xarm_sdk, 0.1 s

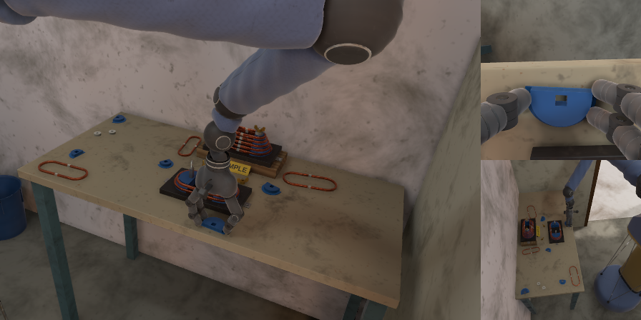R 374 -633 22, 1 0 -100, 40 92 0, 58, tips 0 -42 177, 15 40 178, -15 38 178. Base. Camera -435 -689 702, 86 0 -51, 5 -99 9
arm.set_servo_cartesian([374.3, -632.7, 22.2, 179.7, 0.4, 156.3])
arm.set_gripper_position(326)
arm.move_thumb(0.0, -41.6, 176.7)
arm.move_index(15.2, 40.3, 178.0)
arm.move_middle(-15.2, 38.4, 178.1)
base.move(0.0, 0.0, 0.0)

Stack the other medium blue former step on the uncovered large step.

arm.set_servo_cartesian([374.3, -632.8, 21.2, 179.8, 0.5, 156.3])
arm.set_gripper_position(234)
arm.move_thumb(0.0, -27.6, 173.7)
arm.move_index(15.2, 31.1, 176.4)
arm.move_middle(-15.2, 30.4, 176.7)
base.move(0.1, 0.0, 0.0)
